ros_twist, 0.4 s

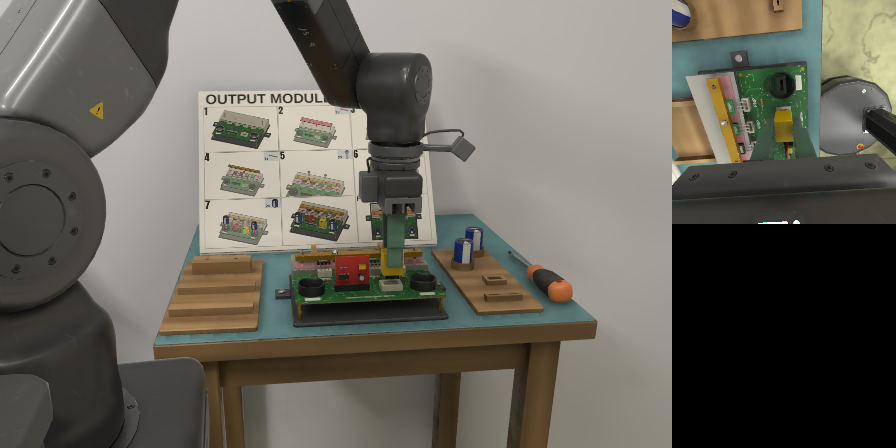R 365 -375 81, 0 0 -100, -100 8 0, 20. Base. Camera -345 -162 360, 94 -18 -30, -19 -98 0

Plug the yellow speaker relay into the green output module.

twist: {linear: {x: -0.003, y: 0.002, z: -0.008}, angular: {x: 0.00, y: 0.00, z: 0.00}}
gripper: {position: 0.000}
cmd_vel: {linear: {x: 0.000, y: 0.000}, angular: {z: 0.000}}
